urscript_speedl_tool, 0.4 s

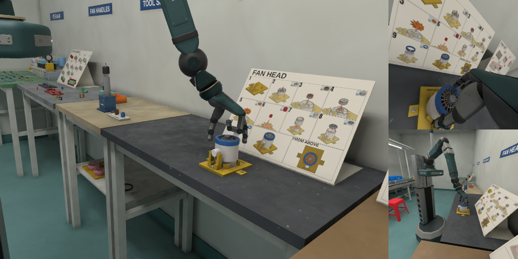R 105 255 814, -3 100 4, 100 3 1, 57, tips 17 -2 125, 15 96 125, 7 44 68. Base. Camera 343, 1 27 96, 100 -4 0

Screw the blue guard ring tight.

speedl(in_tool([0.003, 0.001, -0.007, 0.00, 0.00, 0.00]), a=5)
rq_move(106)
set_thumb([-0.003, 0.003, 0.000])
set_index([0.000, 0.000, 0.000])
set_middle([0.000, -0.004, 0.009])
set_base([0.000, 0.000, 0.000])
